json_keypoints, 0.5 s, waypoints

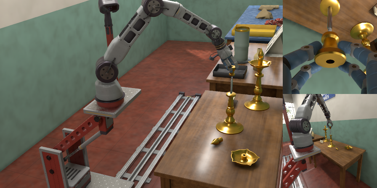R 819 383 1144, 40 25 -88, -55 84 -1, 24, tips 19 -19 145, 18 20 145, -18 21 145, -18 -21 145. Base. Camera 1136 -1491 1844, -40 82 -41, 91 41 -7
{"arm": {"points": [771.3, 353.5, 1249.8, 831.2, 364.9, 1144.2, 807.3, 401.3, 1143.6], "thumb": [18.9, -19.3, 145.1], "index": [18.4, 20.3, 145.0], "middle": [-18.4, 21.0, 145.5], "ring": [-18.4, -21.4, 145.4]}, "base": [0.0, 0.0, 0.000]}

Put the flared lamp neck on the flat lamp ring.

{"arm": {"points": [771.9, 353.7, 1195.3, 827.8, 371.1, 1089.6, 812.0, 395.2, 1089.1], "thumb": [17.9, 1.1, 136.3], "index": [19.4, -10.6, 129.2], "middle": [-17.4, -9.0, 131.5], "ring": [-17.4, 10.7, 130.4]}, "base": [0.0, 0.2, 0.000]}
